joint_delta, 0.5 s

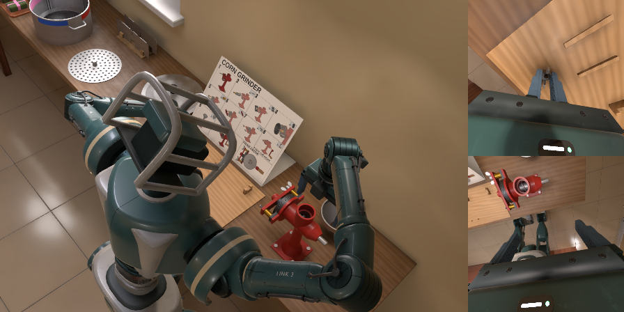R joints -15 133 42 115 136 -89 46, 340 -241 1208, 0 0 -100, 0 -100 0, 110. L joints 12 70 -33 106 64 -78 73, 356 403 804, -1 1 -100, 72 -69 -1, 16. Torso joints 424. Base. Camera -320 -521 2154, 48 43 -76, 74 -66 10

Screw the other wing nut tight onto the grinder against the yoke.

R499500499502498503501500 L510539521555594523492484 T502 B500500500
